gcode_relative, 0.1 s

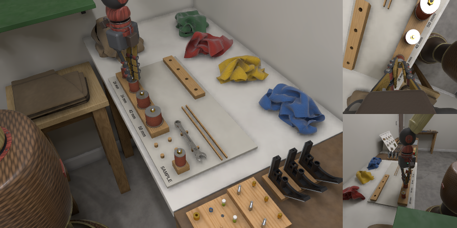R 509 148 100, 0 0 -100, -89 -45 0, 12. Base. Camera 310 -681 705, 27 67 -69, 90 -43 -7

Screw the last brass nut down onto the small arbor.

G91 G1 X0.0 Y0.0 Z0.0 A0.0 B0.2 C-0.1 S23.9
